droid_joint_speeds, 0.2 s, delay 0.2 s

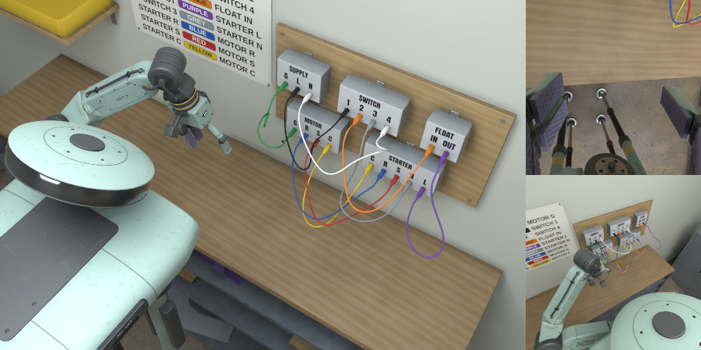R joints -77 108 31 119 -138 -109 -67, 481 12 370, 17 -23 -96, -2 -97 23, 90. Torso joints 621. Base. Camera -238 -639 1410, 52 37 -77, 56 -83 -1

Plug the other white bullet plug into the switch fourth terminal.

[-0.33, 0.02, 0.08, 0.13, -0.02, 0.13, 0.29, 0.25, -0.003, 0.000, 0.000, 0.00]
